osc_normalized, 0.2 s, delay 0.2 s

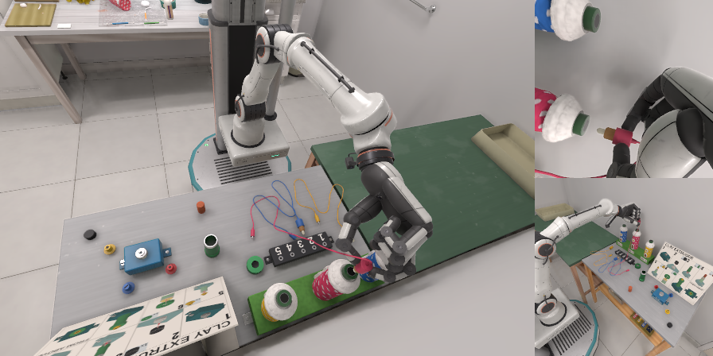R 837 -59 279, 53 -73 -43, 82 58 2, 7, tips 25 47 154, 25 86 157, 9 64 89, -14 61 79, -31 60 72. Base. Camera 860 -307 698, -50 30 -81, 34 93 13

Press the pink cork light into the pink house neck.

[-0.011, 0.006, -0.040, 0.005, -0.067, 0.006, 1.00, 0.004, 0.008, -0.003, 0.003, -0.016, -0.006, 0.000, 0.000, 0.000, 0.001, -0.001, 0.008, 0.000, 0.000, 0.000, 0.000, 0.000, 0.000]
